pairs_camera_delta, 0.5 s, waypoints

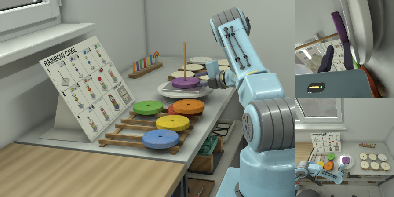R 205 -58 1722, -74 11 66, 26 96 13, 28. Base. Camera 570, -5 -95 -31

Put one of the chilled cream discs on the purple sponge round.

position x=+62 y=-7 z=-12 rotation rx=-5.4 ry=-0.3 rz=-7.8 grip=-8
